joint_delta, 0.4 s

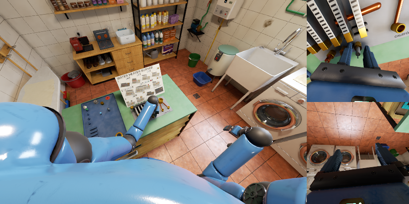R joints 32 -2 139 0 -111 0, 389 -410 1106, 37 -23 -90, 53 85 1, 94. L joints -14 13 87 0 -99 -156, 502 112 913, 0 0 -100, 18 -98 0, 34. Torso joints 803. Base. Camera 100 16 1718, 55 13 -82, 23 -97 0

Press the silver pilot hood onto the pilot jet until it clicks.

L500502510500488500500 B500500500
